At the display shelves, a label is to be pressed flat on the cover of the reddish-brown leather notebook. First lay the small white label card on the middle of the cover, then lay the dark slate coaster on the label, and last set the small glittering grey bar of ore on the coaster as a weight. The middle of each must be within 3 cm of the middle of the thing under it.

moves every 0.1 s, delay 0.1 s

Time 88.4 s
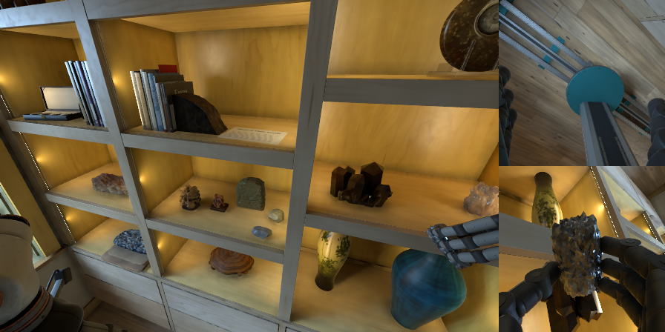C526 R605580329459577548414485451037t500471645i523524646m500526646r477523646e655574233 L429615294508599507595491529126t500576645i523426647m500426647r477426647e353551248

hold
hold
B497496496
B492488489
B487480482
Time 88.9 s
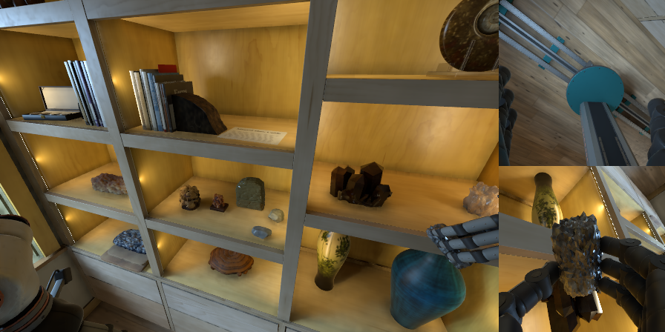C526 R606580329459578548414485451037t500471645i523524646m500526646r477523646e656574233 L429615294508599507595490529126t500576645i523426647m500426647r477426647e353551248

B482472475
B478465468
B475458462
B473452457
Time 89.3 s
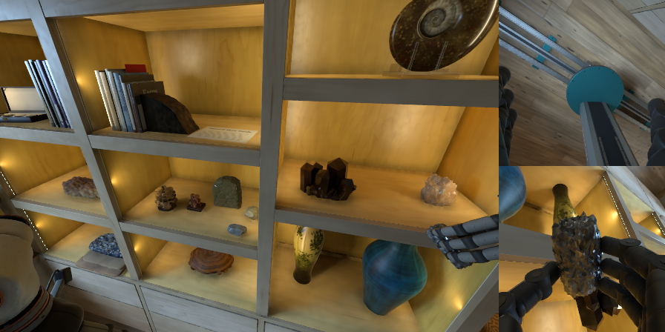C526 R605580329459578548414485451037t500471645i523524646m500526646r477523646e656574233 L429615294508599507595490529126t500576645i523426647m500426647r477426647e353551248

B472447454
B473442451
B474439450
B475438450
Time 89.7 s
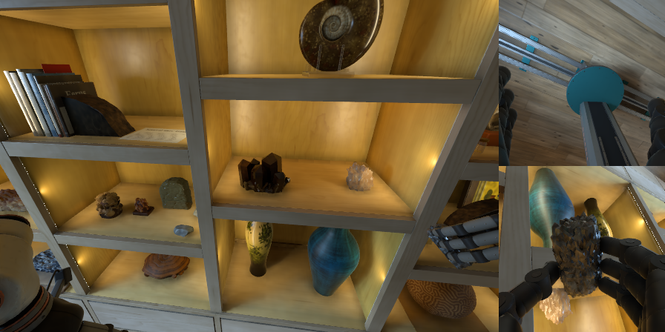C526 R606580329459578548414485451037t500471645i523524646m500526646r477523646e656574233 L429615294508599507595490529126t500576645i523426647m500426647r477426647e353551248

B479438450
B483440452
B485444455
B488449459
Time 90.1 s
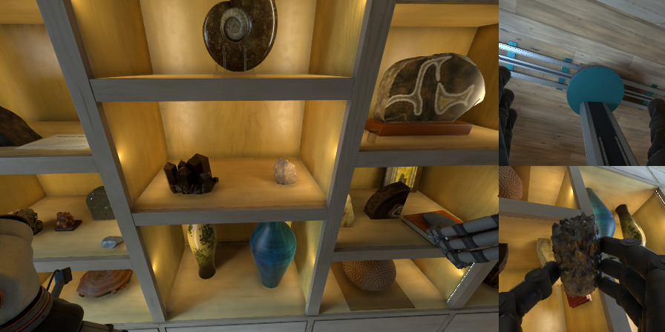C526 R605580329458577548414484451037t500471645i523524646m500525646r477523646e655574233 L429615294507599507595491529126t500576645i523426647m500426647r477426647e352551248

B492456465
B495463471
B496471477
B498480484
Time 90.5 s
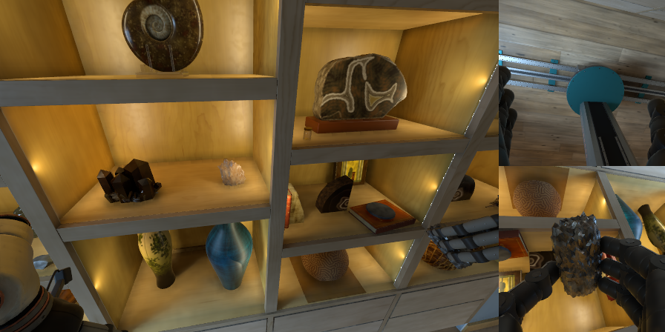C526 R605580330458577548414484451037t500471645i523524646m500525646r477523646e654574233 L429615294507599507595491529126t500576645i523426647m500426647r477426647e352551248

B500490492
hold
hold
hold
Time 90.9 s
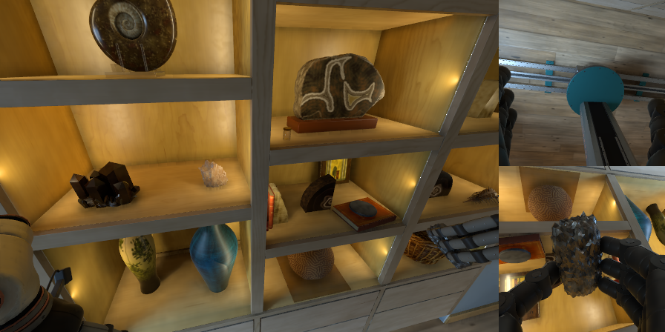C526 R605580329458577548414484451037t500471645i523524646m500525646r477523646e655574233 L429615294507599507595491529126t500576645i523426647m500426647r477426647e352551248

hold
hold
hold
hold
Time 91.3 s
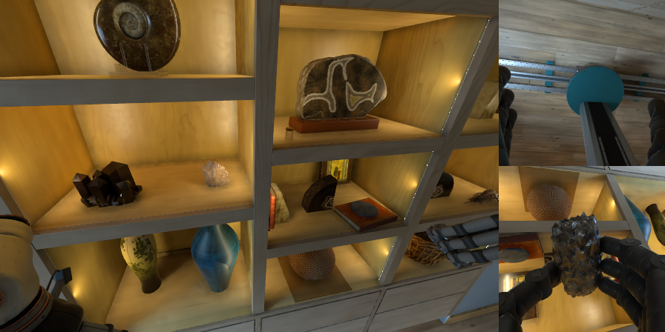C526 R605580329459578548414484451037t500471645i523524646m500525646r477523646e655574233 L429615294508599507595491529126t500576645i523426647m500426647r477426647e353551248

hold
hold
hold
R503504514500501500500
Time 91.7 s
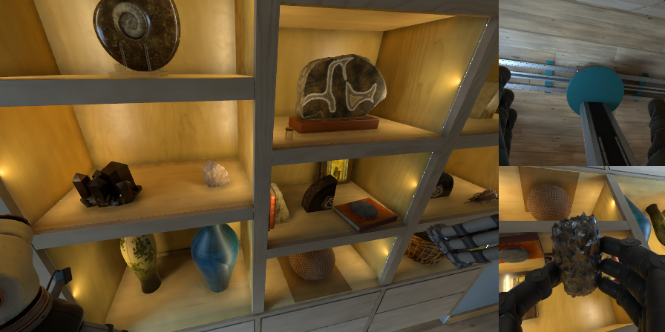C526 R605580330459578548414484451037t500471645i523524646m500525646r477523646e656574233 L429615294508599507595491529126t500576645i523426647m500426647r477426647e353551248

R505510529499503499500
R506514537499504498500
R507515539499504499500e505494526
R508516538500504499500e503497528
